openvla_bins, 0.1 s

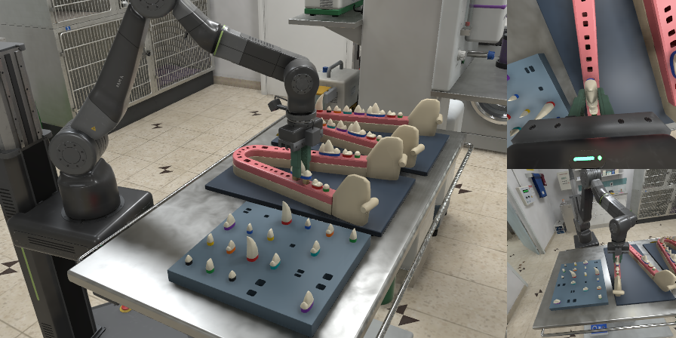R 114 2 1179, 4 89 45, 69 -35 64, 23. Base. Camera 1494, -5 -89 -45

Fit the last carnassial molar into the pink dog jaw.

128 131 130 128 128 128 0 128 128 128
